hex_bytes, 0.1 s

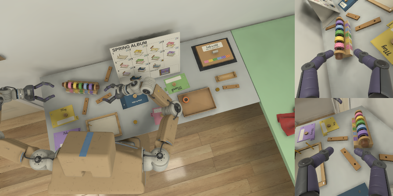R -246 1135 303, -85 52 -4, 7 18 98, 46, tips 0 -31 146, 0 31 147. L -572 1135 324, 81 54 25, -6 50 -86, 45, tips 0 31 146, 0 -30 147. Base. Camera 1264, 1 97 24, 100 -1 0

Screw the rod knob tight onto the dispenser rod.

8057E57F2800800800A2B8008008008008008008198097EF800800800A55800800800800800800800800800
